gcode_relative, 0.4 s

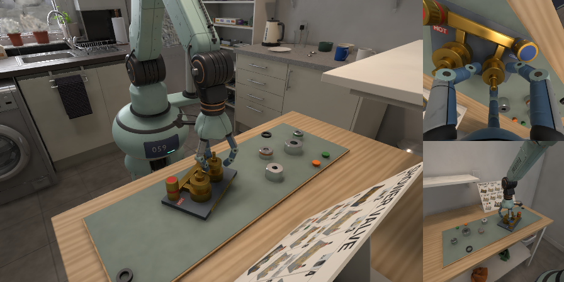R 419 46 81, -1 0 -100, -43 90 0, 50, tips 0 -33 146, 29 17 146, -28 17 146. Base. Camera 901 -203 469, -77 39 -51, 46 89 -2

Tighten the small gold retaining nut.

G91 G1 X0.0 Y0.0 Z0.0 A0.0 B-0.4 C49.2 S45.2
M100 (thumb) 0.0 4.1 0.0
M100 (index) -3.4 -2.7 0.1
M100 (middle) 3.8 -3.0 0.0
